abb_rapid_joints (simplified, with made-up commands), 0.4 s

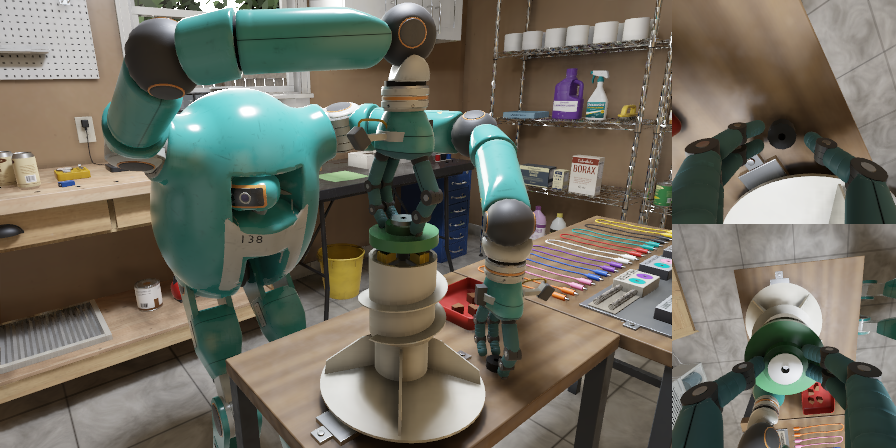R joints 137 36 -89 68 -65 91 60, 554 7 284, -1 0 -100, -100 0 1, 39, tips 0 -28 145, 12 27 146, -12 29 146. L joints 108 50 -94 73 -82 70 14, 602 177 25, -1 0 -100, 86 -52 -1, 43, tips 0 31 146, 12 -29 147, -12 -29 146. Torso joints 388. Base. Camera 993 -393 459, -80 53 -29, 56 83 -3
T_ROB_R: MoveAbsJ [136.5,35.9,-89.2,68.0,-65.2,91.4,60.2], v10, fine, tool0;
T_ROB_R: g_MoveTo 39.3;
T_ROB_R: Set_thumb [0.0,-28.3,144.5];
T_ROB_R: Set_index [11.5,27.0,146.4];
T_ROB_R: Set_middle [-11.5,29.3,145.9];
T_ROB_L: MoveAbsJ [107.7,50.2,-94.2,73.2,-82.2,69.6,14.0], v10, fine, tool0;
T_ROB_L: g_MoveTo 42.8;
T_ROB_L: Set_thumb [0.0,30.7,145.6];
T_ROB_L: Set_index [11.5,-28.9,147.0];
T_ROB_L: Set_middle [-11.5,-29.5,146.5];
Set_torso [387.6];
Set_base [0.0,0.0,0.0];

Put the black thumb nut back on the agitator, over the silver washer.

T_ROB_R: MoveAbsJ [136.1,36.3,-89.3,69.0,-65.4,90.8,60.8], v20, fine, tool0;
T_ROB_R: g_MoveTo 24.0;
T_ROB_R: Set_thumb [0.0,-2.9,135.5];
T_ROB_R: Set_index [11.5,10.8,142.3];
T_ROB_R: Set_middle [-11.5,7.1,138.9];
T_ROB_L: MoveAbsJ [107.3,49.9,-94.3,72.8,-82.5,69.1,13.9], v20, fine, tool0;
T_ROB_L: g_MoveTo 25.3;
T_ROB_L: Set_thumb [0.0,20.7,145.6];
T_ROB_L: Set_index [11.5,-21.4,146.5];
T_ROB_L: Set_middle [-11.5,-19.5,146.6];
Set_base [0.0,-0.1,0.0];
